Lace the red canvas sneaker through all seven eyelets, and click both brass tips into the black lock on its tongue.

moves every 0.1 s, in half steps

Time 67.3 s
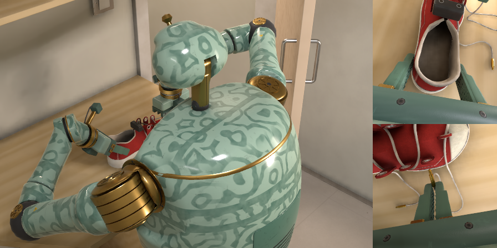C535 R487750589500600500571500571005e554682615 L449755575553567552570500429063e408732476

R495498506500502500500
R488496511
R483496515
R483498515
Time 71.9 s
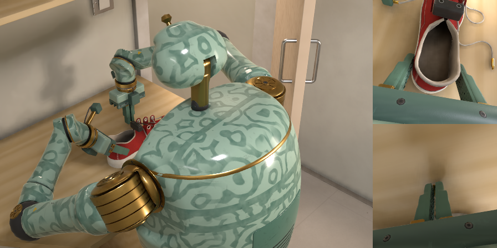C535 R451763619501600499571500570005e520689611 L449755575553567552570500429063e408732476

R495524506
R501506502501500502510
R502500499501500502508
hold
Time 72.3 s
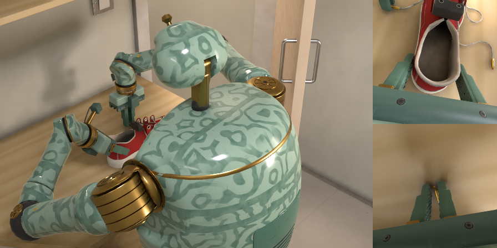C535 R450766620500600500571500570013e519691611 L449755575553567552570500429063e408732476

hold
R510498490
R524498475
R529500472
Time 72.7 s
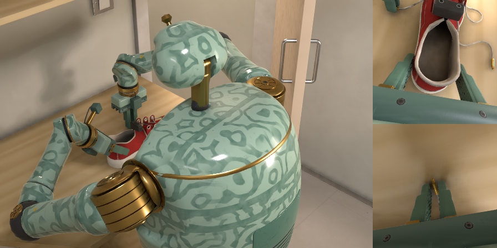C535 R453766617499600500571500570013e522690612 L449755575553567552570500429063e408732476

R520500480
R510502490
R504506495
R502508499
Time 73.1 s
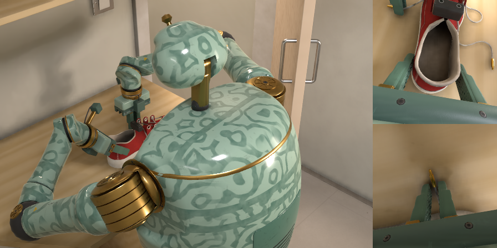C535 R455767615500600500571500570013e525690613 L449755575553567552570500429063e408732476

hold
hold
R503500500
R503498500
hold
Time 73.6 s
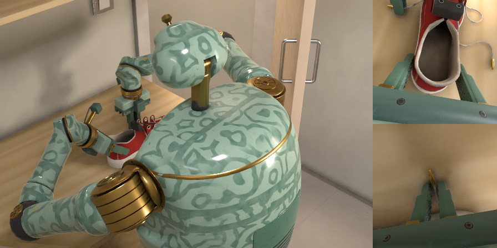C535 R455767615500600500571500570012e525691613 L449755575553567552570500429063e408732476

R502498499500500500487
hold
hold
hold
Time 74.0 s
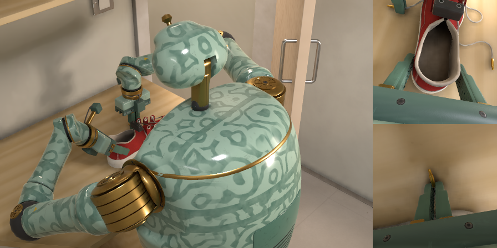C535 R455767615500600500571500570005e525690613 L449755575553567552570500429063e408732476

R498494501502498499500
R490474510506492498500
R478452518513484501500
R467436526523470501500
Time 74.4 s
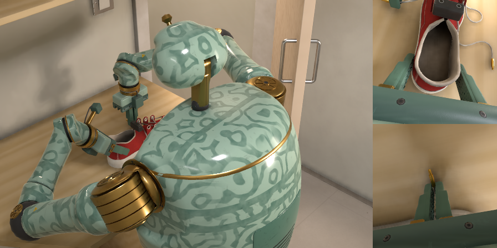C535 R453763617500600503569498573005e523687612 L449755575553567552570500429063e408732476

R458432531530458500500
R453430534533454498500
R451428535534454500500
R451428535536454501500
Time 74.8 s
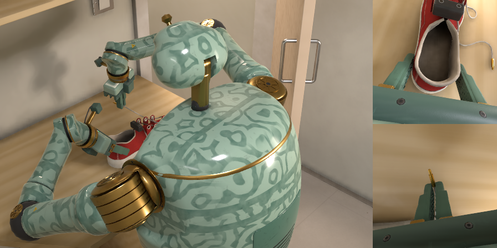C535 R443748624496596526541478589005e517678609 L449755575553567552570500429063e408732476

R453426534536452501500
R453428534534452500500
R450426534534454500500
R450428534536454501500
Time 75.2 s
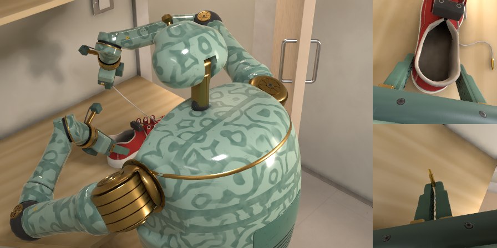C535 R433733632483588545510456589005e514671606 L449755575553567552570500429063e408732476

R451426531536454501500
R451426531536452501500
R448426530534452500500
R448426530534454500500
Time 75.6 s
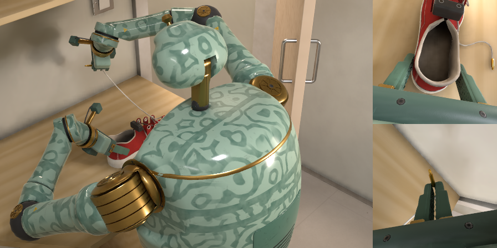C535 R423720638468576556484437576005e513666604 L449755575553567552570500429063e408732476

R448426528536454501500
R450426526534452503500
R458432523532452499500
R488474501520452490500
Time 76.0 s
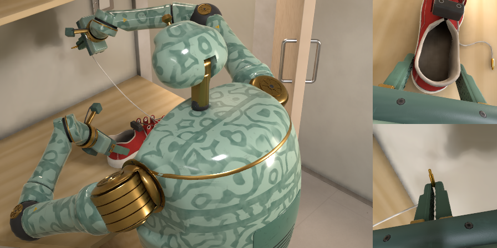C535 R412704643448562559462422549005e513665604 L449755575553567552570500429063e408732476

R522520476506454478500
R543546464500454470500
R546550462498454467500
R547552459498456467500
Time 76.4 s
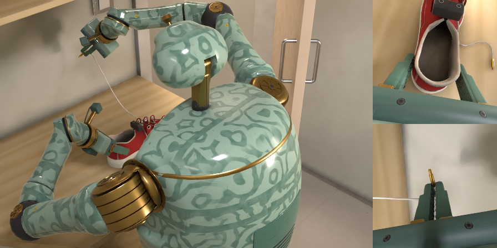C535 R418710638442570541433430524005e522666608 L449755575553567552570500429063e408732476

R547552459498456467500
R549552459498454467500
R551552461497454465500
R551552461497456465500
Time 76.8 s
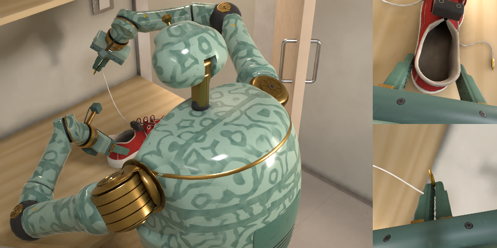C535 R427720630449583524415448499005e528667610 L449755575553567552570500429063e408732476

R551552461499456464500
R552552460499454464500
R552550460497454465500
R553550461497456465500
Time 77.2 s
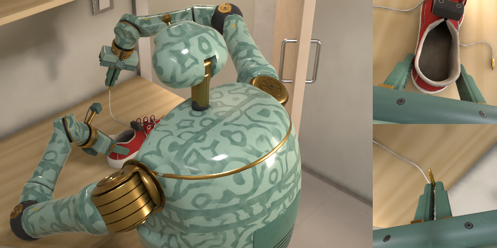C535 R438730623465593509410470470005e528668610 L449755575553567552570500429063e408732476

R555548463500456466500e489494495
R555548463500456466500
R555546463498456467500
R553548461499458468500
